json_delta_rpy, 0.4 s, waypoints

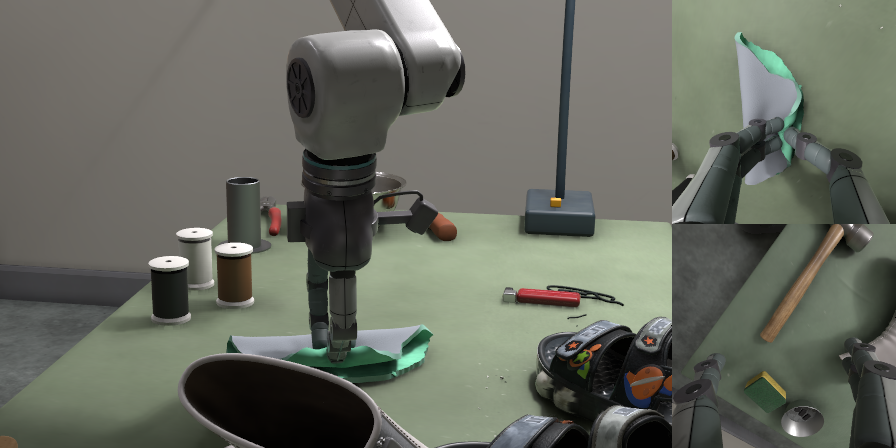R 677 35 144, 0 0 -100, 0 100 0, 126, tips 0 -75 146, 12 74 147, -12 74 147. L 345 565 34, -15 8 -98, 89 -43 -17, 0, tips 0 8 143, 12 -8 145, -12 -9 145. Camera 1051 92 367, -80 54 -26, 56 83 0

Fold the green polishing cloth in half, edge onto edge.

{"right": {"position": {"x": 0.2, "y": -0.1, "z": -0.1}, "rotation": {"roll": 0.1, "pitch": -0.1, "yaw": 0.0}}, "left": {"position": {"x": 6.5, "y": -3.6, "z": 0.3}, "rotation": {"roll": -0.1, "pitch": 0.1, "yaw": 0.0}, "grip": 0.27, "thumb": {"thumb_x": 0.0, "thumb_y": 17.5, "thumb_z": 1.9}, "index": {"index_x": 0.0, "index_y": -16.6, "index_z": 1.1}, "middle": {"middle_x": 0.0, "middle_y": -15.9, "middle_z": 1.4}}}
